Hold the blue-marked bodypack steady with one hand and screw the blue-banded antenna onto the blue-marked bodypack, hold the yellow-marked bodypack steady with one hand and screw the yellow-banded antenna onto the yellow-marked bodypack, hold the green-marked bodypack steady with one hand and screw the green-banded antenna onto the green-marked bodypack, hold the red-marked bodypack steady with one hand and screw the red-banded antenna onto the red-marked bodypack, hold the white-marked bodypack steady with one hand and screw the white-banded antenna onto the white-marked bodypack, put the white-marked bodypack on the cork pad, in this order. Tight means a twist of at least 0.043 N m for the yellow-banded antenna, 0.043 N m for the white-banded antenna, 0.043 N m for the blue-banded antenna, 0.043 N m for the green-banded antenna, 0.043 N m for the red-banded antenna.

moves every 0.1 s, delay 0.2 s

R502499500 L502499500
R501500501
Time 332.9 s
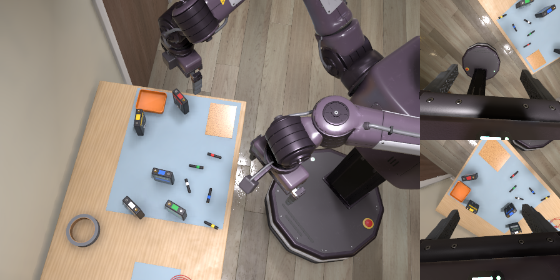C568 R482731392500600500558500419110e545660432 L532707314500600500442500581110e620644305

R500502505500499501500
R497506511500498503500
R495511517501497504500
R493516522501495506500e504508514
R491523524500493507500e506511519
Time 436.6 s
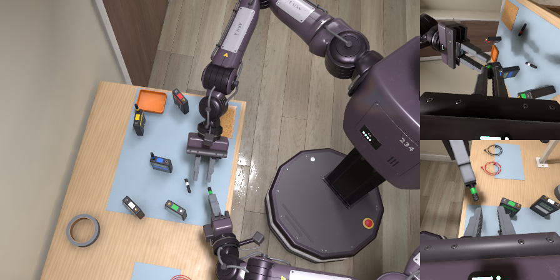C568 R492778333482563424402486512031e536715453 L500773320477533592501594466008e596723255

R485532503477516502500
R484535499477514502500e474535468
R487532496482511502500e477537466
R492521492489506501500
R498512493
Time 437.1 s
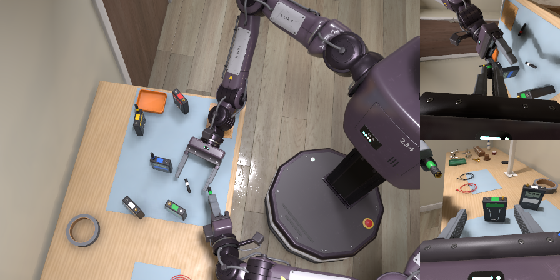C568 R483795335455527415411496546083e531724447 L500773320477533592501594466008e596723255

R501503497498501501500
hold
R501500500
L501499500
R499502494501500500500
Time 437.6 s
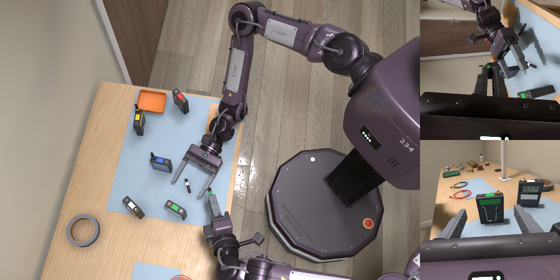C568 R481801333450517415414500551083e527733440 L500773320477533592501594466008e596723255

R494506487
R489509479
R486512474
R486512474
R489510478
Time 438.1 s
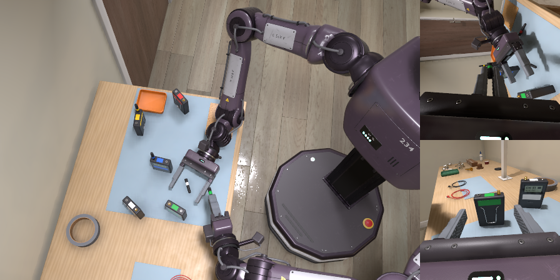C568 R477804328450518415414500551083e525736435 L500773320477533592501594466008e596723255

R492506485
R496504491
R499501496500501500460
R501500498500500500460
R501499500500500500460
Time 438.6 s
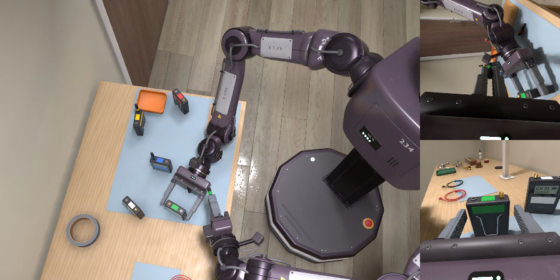C568 R471809317450518415414500551083e522742425 L500773320477533592501594466008e596723255

hold
R502498500500500500460
R501499500501500501490
R501499500500500501490
R501499500500500500490
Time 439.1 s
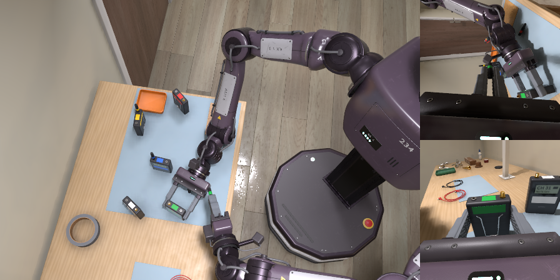C568 R471810317450518415414500551064e522743425 L500773320477533592501594466008e596723255

hold
hold
hold
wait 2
R502497500 L502499499499496492500
R502494500 L502499498499492482500
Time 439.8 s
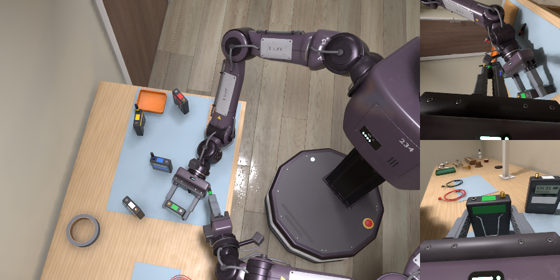C568 R471810317450518415414500551064e522743425 L500773320477533592501594466008e596723255

R501490500 L502498497499486473500
R501487500 L502498496499481467500
R504485500501499502500 L503497496499478464500
R506485500503499504500 L503498495500477464500
R511488500506497507500 L503498495500475466500
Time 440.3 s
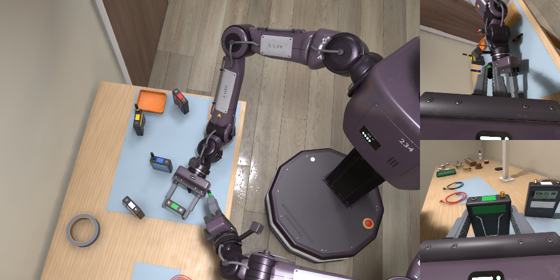C568 R471806317450518416414499551064e522741427 L500773319473546585550582472008e597720253

R515490500508496510500 L503498495500474467500
R518492499510495511500 L503497496501472468500
R520494500511494512500 L502497496501471469500
R520494499510494513500 L502498495502469471500
R521495499510494513500e498492501 L502498495502468472500
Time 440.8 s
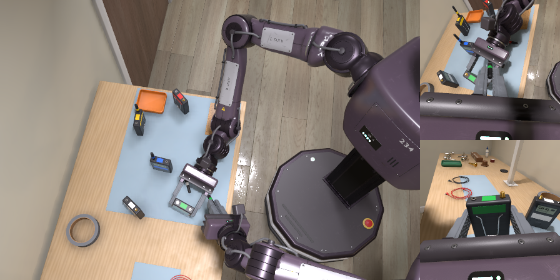C568 R478801317452523415413478543064e523735431 L500772316469564570594533512008e598719252

R521494498510494512500 L503498494502467473500
R521492498509494511500 L503497495502466475500
R522491498508495510500 L503497495502464477500
R521488496507495509500 L503497495503463478500
R517487495505497506500 L503497495503462480500
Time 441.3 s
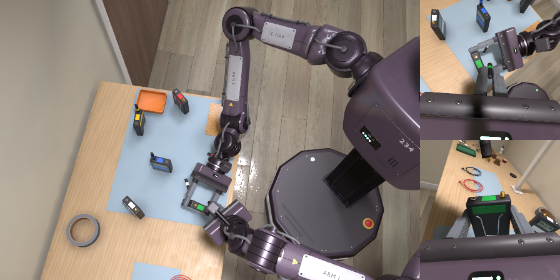C568 R489798316456528415417452527064e523731434 L501771313466578552572486568008e596719254

R513487494502498503500 L503497495503463482500e492491508
R508489495 L503497496502472487500e495487506
R505493498 L502498497501483493500e494492505
R503496499 L502499499500492497500
hold
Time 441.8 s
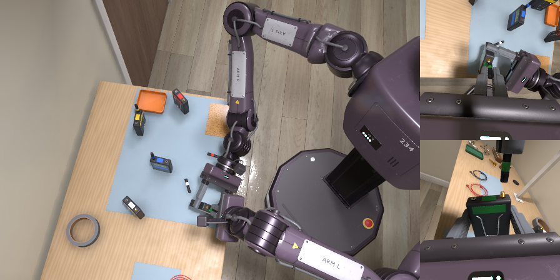C568 R496792314458530415420444520064e523728436 L501770310466587535512468594008e593716257

hold
hold
L499502501501500500500
L496506502
L497507502
L499505502
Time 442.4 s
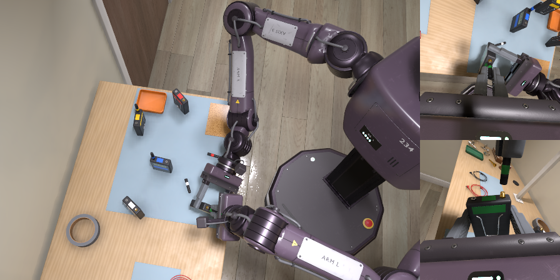C568 R496791314458530414420444520064e523728436 L501771310466588533508467594008e592716258

hold
hold
R502498499500500501500
hold
hold
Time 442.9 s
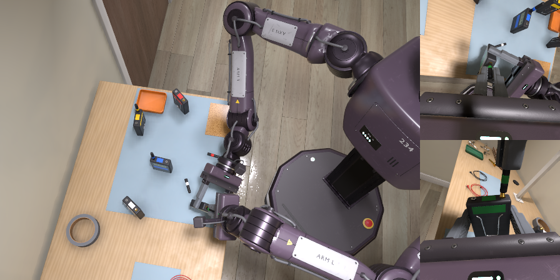C568 R496792314457530415420444520064e523728436 L500773311466588534507467594008e591717259

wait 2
L502500501
L503500501
L504501501
L504501500500500501500
L504501500500499504500
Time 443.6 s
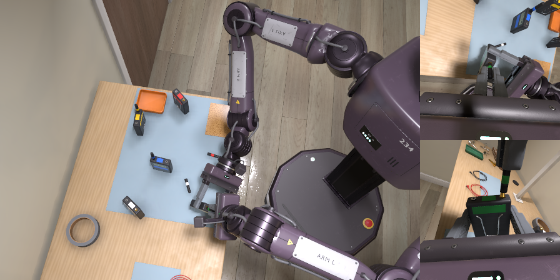C568 R496792314457530415420444521064e523728436 L500773311466588533508467594008e592717259

L504501500501498507500
L504501500501497509500
L504501500501497509500
L501500500501498505500
L499500501499503503500
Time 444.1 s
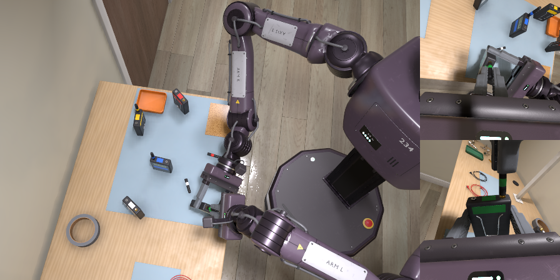C568 R496791314457530415420444520064e523728436 L501774312456584533508467594008e597721254

L499500501489519508500
L500500501479535515500e500484498
R503498500500500500500 L502499500475543518500
L502499500476541517500
L502498499485525511500
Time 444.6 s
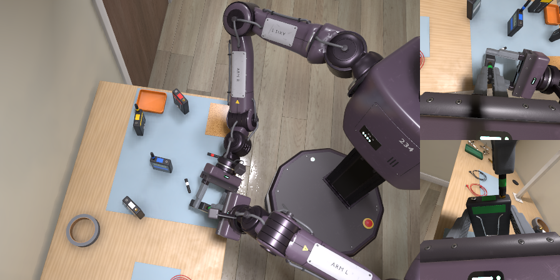C568 R495792314457530415420444521064e523728436 L500774312452581533537485592008e598719252

L502497499
L503496498499501501500
L503496498
hold
hold
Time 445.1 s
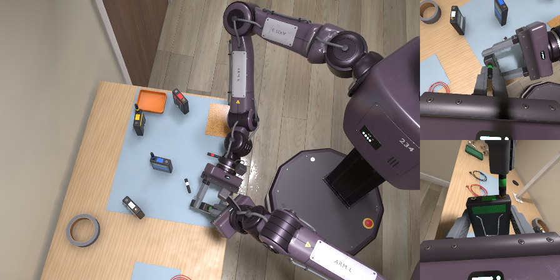C568 R496791313457530415420444520064e523728436 L501774311452582532570513570008e599714251

L501499500489519508504
L500501501477539516500e498482502
R501500501 L500500501473546519500
L501499500472546519500
L502499500473546519500
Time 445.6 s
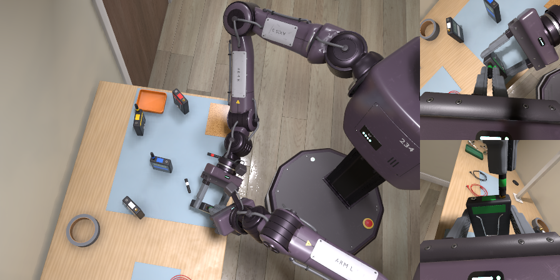C568 R496792314457530415420444520064e523728436 L501774312452581533584532543008e599710251

L501499499473546519500e498478506
L501499499472546519500
L501498500472546519500
L501499500472546519500
L502499500473546519500e498478511
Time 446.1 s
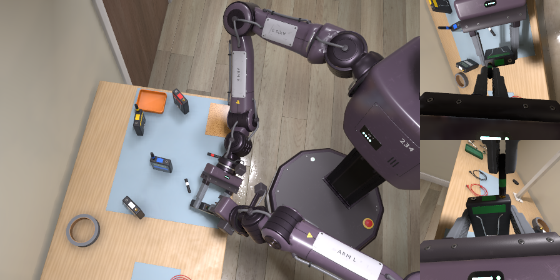C568 R496792314457530415420444521064e523728436 L501774312452581533561558445008e598698253

L502499500473546519500
L501498500472547519500
L501499500472546519500
L501499500473546519500
L501499500473546519500e497490510
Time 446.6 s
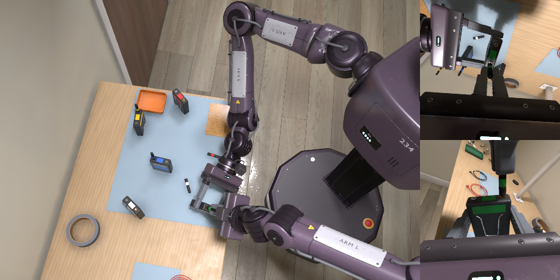C568 R496792314457530415420444521064e523728436 L501774312452582533471520406008e598686259

L501499499472546519500e498497505
L502499499472547519500e498502501
L501499499473547519500e499503499
L501499500473546519500e498503500
L501499500472546519514
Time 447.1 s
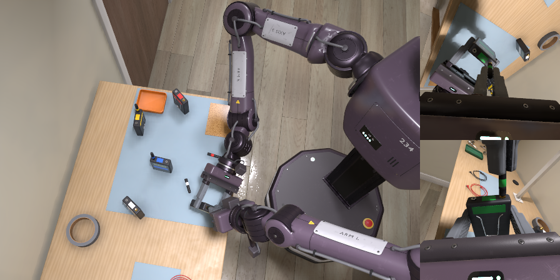C568 R496792314457530415420444521064e523728436 L501774312452581532413461469008e597681263

L501499500472547519512
L501498500474543517500
L502498500484526511500
L502500500497506503500
L502500499512482493500
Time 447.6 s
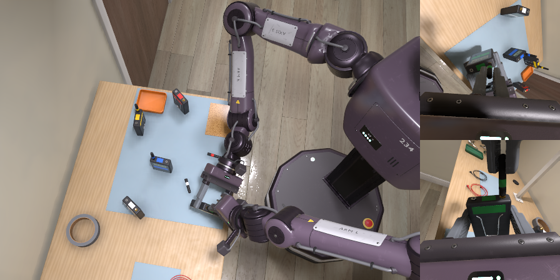C568 R496792314457530415420444520064e523728436 L501774312452581532448444564018e596676269

L502500499523462485500
L502499499527454481500
L502499500528453481500
L501499500528453481500
L501499500528453481500
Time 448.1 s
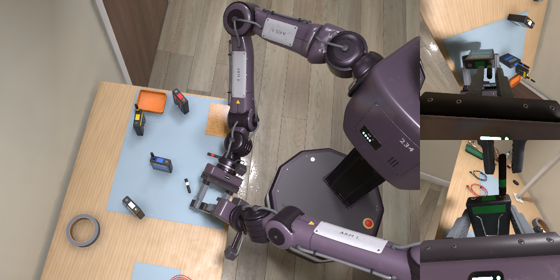C568 R496792314457530415420444520064e523728436 L501774312452581533421444523020e597681263

L502499500528453481500
L502499500528453482500
L501499500527453482500
L501499500528453481500
L502499500528453481500e499521495
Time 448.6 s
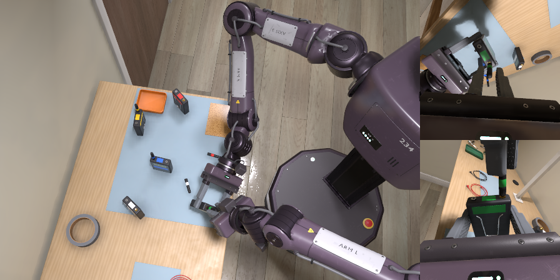C568 R496792314457530415420444520064e523728436 L501774312452581533431488428020e598693255

L502500500528453481500
L502499501528453482500
L502500500528453482500
L501499499528453481500
L501499500528453481500
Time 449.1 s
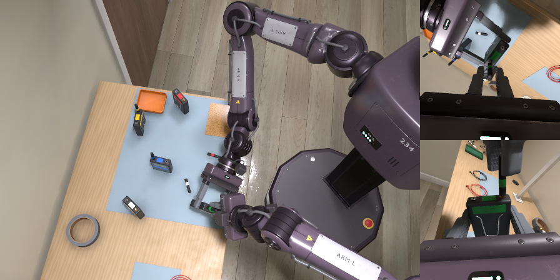C568 R496792314457530415420444521064e523728436 L501774312452581533519546413020e599706251

L501499501528453481500e497518503
L502499500528454481500
L502499500528453482500
L502500500528453481500
L501499500528453481500
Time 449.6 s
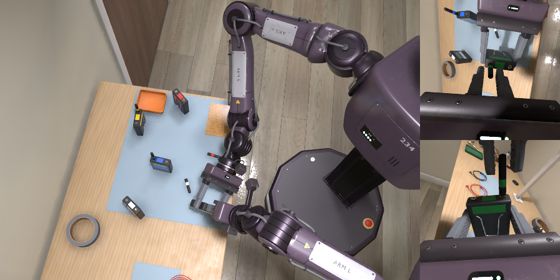C568 R496791314457530415420444521064e523728436 L501774312452581533585553494020e599717251

L501499500528453481493
L502499500528454481500e498515505
L502499500526457483500
L502499500516473490500
L502499500505491496495
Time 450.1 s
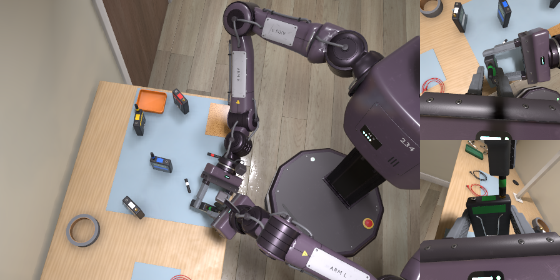C568 R496792314457530415420444520064e523728436 L501774312452581533557501582020e599728253

hold
L501499500500500500497
hold
hold
L502499500488520508500
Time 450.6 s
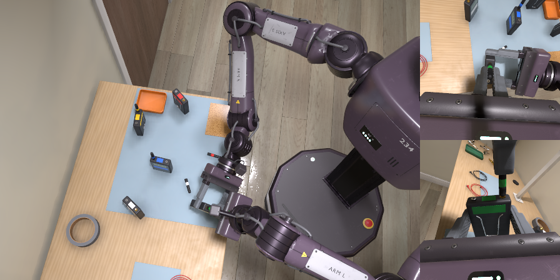C568 R496792314457530415420444521064e523728436 L501774312452581533535484592008e598730254

L502499500476540516500
L502499500473546519500
L501499499473546519500
L501499499472546519500e499479497
L501499500472546519500
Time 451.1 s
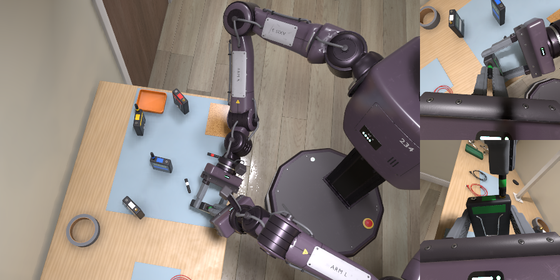C568 R496792314457530415420444520064e523728436 L501774312452581533578523558008e599726253

L502498500472546519500
L502499500472546519500
L501499499473546519500
L501499499473546519500e499478501
L501498499472546519500
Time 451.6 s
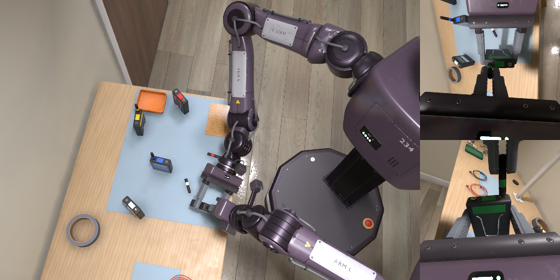C568 R496792314457530415420444521064e523728436 L501774312452581533571558460008e599715251

L501498500472546519500
L502499500473546519500
L501499500473546519500
L501499500472546519500
L501498500472546519500e498476510
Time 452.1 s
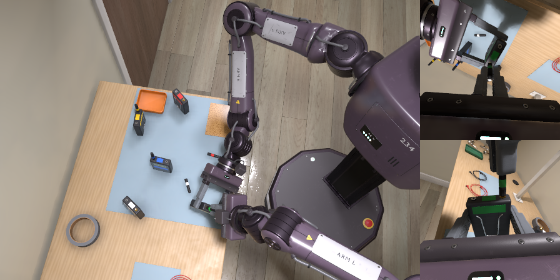C568 R496792314457530415420444521064e523728436 L501774312452581533487531406008e599703252

L502498500473546519500
L501498500473546519500
L501498500472546519500
L501499500472546519500
L501499500473546519500
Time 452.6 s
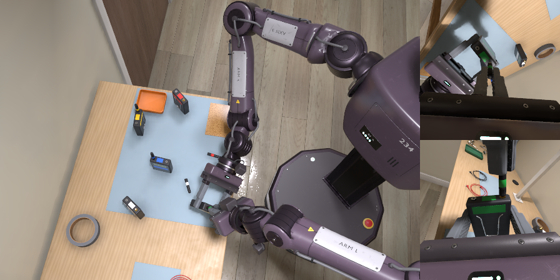C568 R496791314457530415420444521064e523728436 L501774312452581533417470453008e598690256

L502499500473546519512
L502498500473546519500e496480520
L502498500474543517500
L501499500484526511500
L501499500496506503500
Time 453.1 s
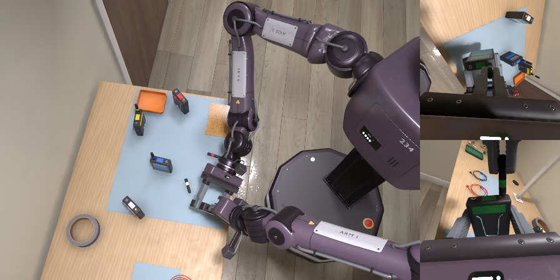C568 R496791314457530415420444521064e523728436 L501774312452581533436442550008e597679265

L501499499510482493500
L501499499521464486500
L502500499526457483500
L502499499526456483500
L502499500526456483500
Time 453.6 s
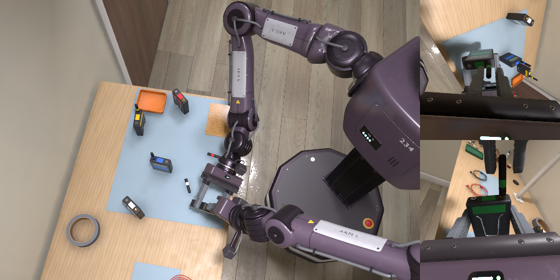C568 R496792314457530415420444520064e523728436 L501774312452581532423443528020e597679265

L502499500526456483500
L502500500526457483500
L501500500526457483500
L502499500526457482500
L502499500526456482500
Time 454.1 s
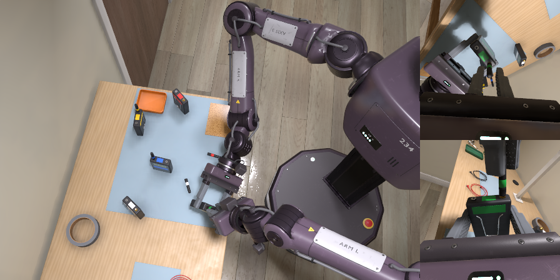C568 R496792314457530415420444520064e523728436 L501774312451581533425480437020e598691256

L501499500526456483500e499520495
L501499500526456483500
L502499500526456483500
L502500500526456483500
L501499500526457483500
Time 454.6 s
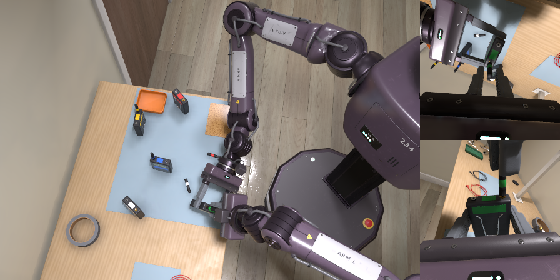C568 R496792314457530415420444521064e523728436 L501774312452581533500537407020e599702252

L501499500526457483500e499517500
L502499500526456482500
L502499500526456482500
L502499500526457483500
L501499500526457483500
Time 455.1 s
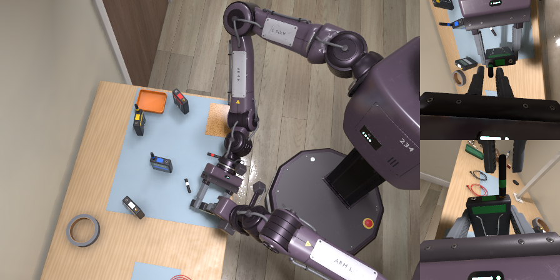C568 R496792314457530415420444520064e523728436 L501774312452581532575558468020e599713251

L501500500526456482500
L502500500526456482500
L502499500526456483500
L501499500526457483493e499515505
L501499500526457483500
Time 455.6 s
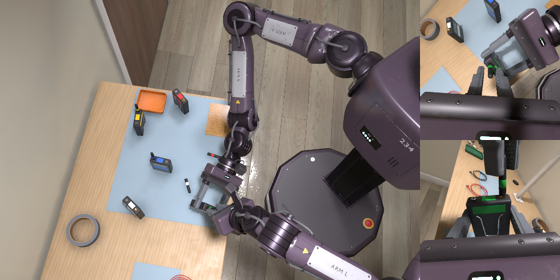C568 R496792314457530415420444521064e523728436 L501774311452581532577522560020e599724252

L502499500524459484500
L502499500515475490500
L502499500505492497495
hold
L501499500500500500497
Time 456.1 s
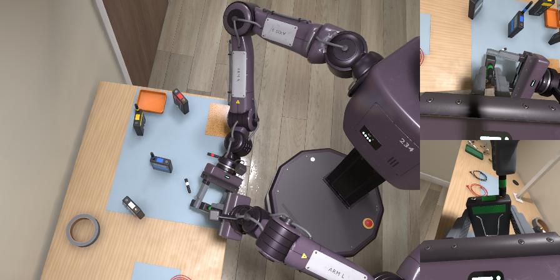C568 R496792314457530415420444520064e523728436 L501774312452581533525477594009e598732255

hold
hold
L502499500
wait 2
L502499500488520508500
L501499500477539516500
